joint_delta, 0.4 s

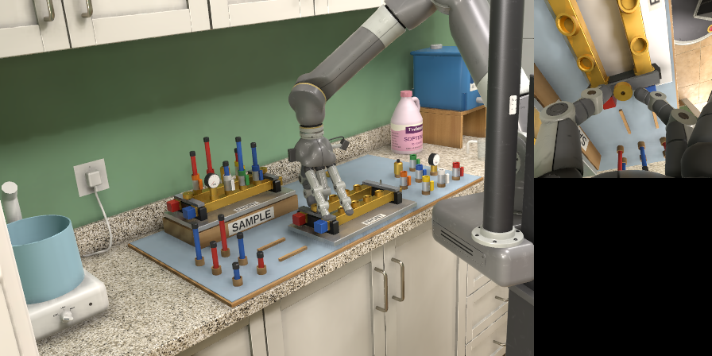R joints -12 25 40 112 -36 59 -138, 405 348 979, 0 0 -100, -100 -8 0, 33, tips 0 -29 176, 30 125 157, 0 27 178, -30 125 156. Torso joints 751. Camera -887 789 1502, 92 -23 -31, -27 -96 -9

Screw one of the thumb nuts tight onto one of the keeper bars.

R503501504500498500482498t500503500i500500500m500498500r500499501
